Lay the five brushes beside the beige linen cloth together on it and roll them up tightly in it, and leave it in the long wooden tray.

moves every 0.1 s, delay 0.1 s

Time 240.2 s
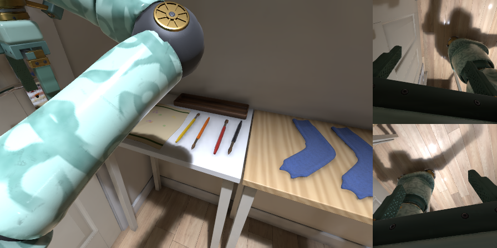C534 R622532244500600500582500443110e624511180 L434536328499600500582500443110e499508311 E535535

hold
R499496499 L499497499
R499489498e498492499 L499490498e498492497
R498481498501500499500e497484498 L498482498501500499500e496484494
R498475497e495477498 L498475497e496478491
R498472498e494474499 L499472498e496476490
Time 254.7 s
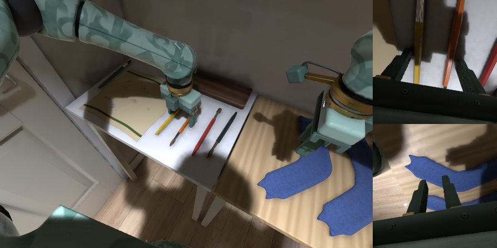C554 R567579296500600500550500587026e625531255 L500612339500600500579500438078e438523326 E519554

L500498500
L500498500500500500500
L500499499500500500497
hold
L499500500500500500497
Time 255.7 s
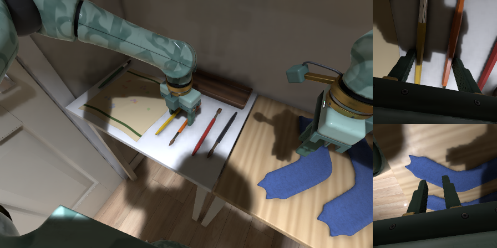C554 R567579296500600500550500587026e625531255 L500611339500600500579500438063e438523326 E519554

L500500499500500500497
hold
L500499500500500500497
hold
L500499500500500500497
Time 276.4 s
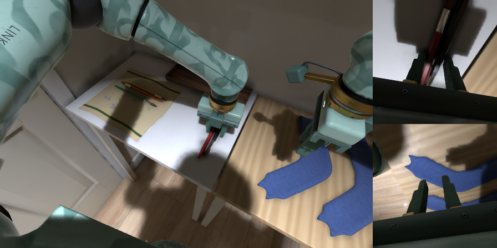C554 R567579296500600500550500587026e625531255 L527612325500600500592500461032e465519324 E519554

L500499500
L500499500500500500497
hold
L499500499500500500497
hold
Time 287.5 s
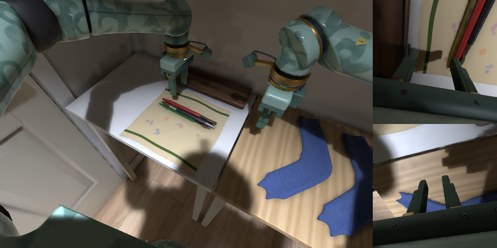C554 R554592324498600497551504586026e605537275 L494601368499600496449496414034e439531327 E519554

R476517540500500501506 L481500523
R474517537 L491499511
R472515533501500500500
R476511524
R482507516
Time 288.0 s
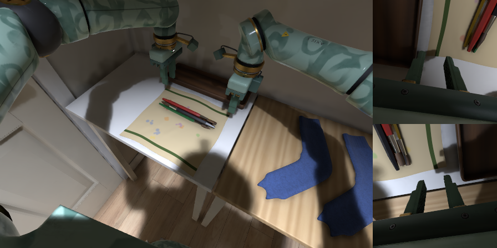C554 R541600343498600495550505586032e581541285 L489601374498600496449496414034e439533327 E519554

R491503508
R497500502501500500503
hold
R500499500
hold
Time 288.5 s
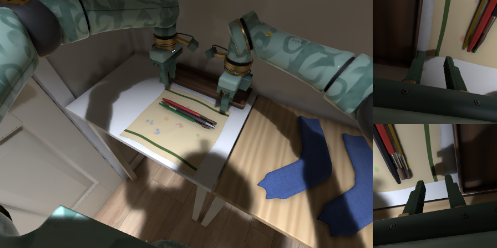C554 R538601345498600496551504586035e577541286 L489601374498600496449496414034e439533327 E519554

hold
hold
R503508501500500500495 L501507501500500500497
R505516504500500500493 L502515502
R505520504 L502520502
R504519503 L501519502
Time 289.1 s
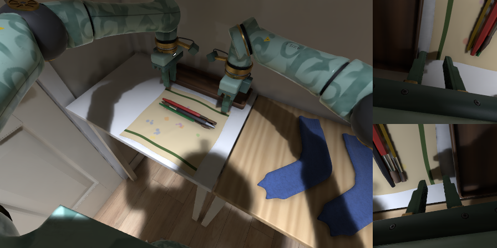C554 R540607346498600496551505586028e575544285 L489607375498600496449495414031e441536327 E519554

R502516501 L501516500
R500512500 L500512499
R500506499 L500505500500500500497
hold
hold
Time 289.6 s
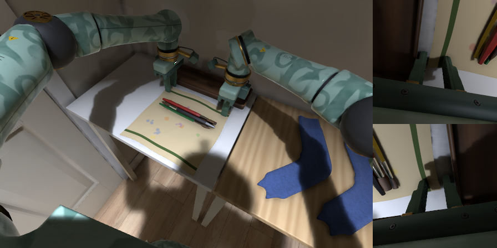C553 R540611347498600497551503586028e574547286 L490612375498600496449495414028e443539327 E519554

hold
L499502500
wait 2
R499503499499500500493 L499502499500500500493
R499502498499500500486 L499502499500500500486
R498502497 L498502498
R499502497499500501493 L498502498500500500494
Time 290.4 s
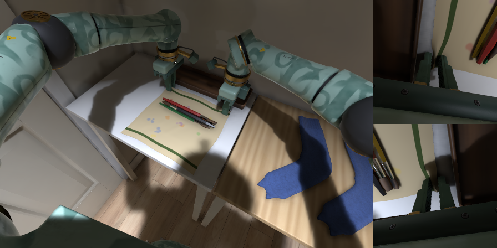C553 R540611347498600497550504586014e575547286 L489612375498600496449496414014e442539327 E519554

R499502497 L498502498
R499502498500500500495 L498502498500500500495
R499502497 L498502497
R499502497 L498502497
hold
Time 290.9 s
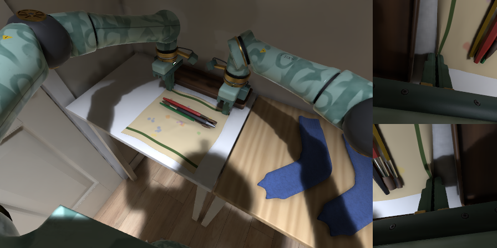C554 R540611346498600497550504586002e576547285 L489612374498600497449496414002e440539327 E519554

hold
hold
R498496496501500499500 L497496496501500499500e491493499
R496490492503500498500 L495490493503500498500e481488498
R494483489506500497500 L493483490505500497500
R493481486507500496500 L492481486506500496500
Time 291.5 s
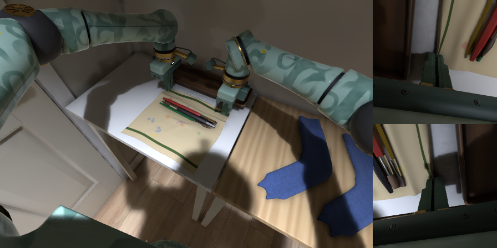C554 R538608343500600500550500586002e580545284 L487609371500600500449500414002e433534326 E519554

R491482482507500496500 L490482482507500495500
R489484480507500495500 L487484480508500495500
R488489478509500494500 L485488478509500495500
R487495477510500494500 L486495477509499495500
R488501477509501494500 L487501478509499495500
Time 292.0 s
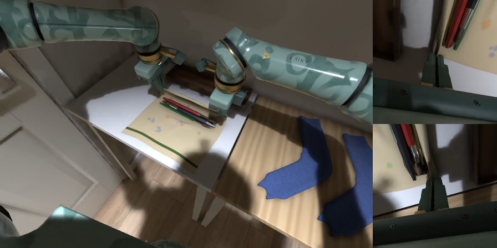C554 R533601335508599514550484585002e586541283 L482601363508599514450516415002e416530321 E519554

R489504480509501495500 L488505480509500495500
R491509484507500496500 L490509484507501495500
R493512488505500496500 L492512488506500496500
R497513493503500497500 L496513494
R499512498501500499512 L499512498501500499512
